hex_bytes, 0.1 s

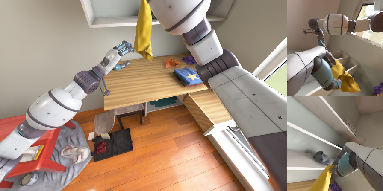R 24 -34 625, 12 75 65, 34 -64 69, 0, tips 22 49 153, 26 65 155, 6 59 154. L -79 232 518, 57 23 79, -38 93 1, 60, tips 22 -18 153, 29 -98 155, 6 -98 155. Base. Head 0 46. Camera 1351, 0 72 69, 100 0 0

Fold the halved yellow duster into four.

800800800800800800FFF80080080080080080080080080081C7E98288C97927FF7F1800800800800800800800800800800800800800800
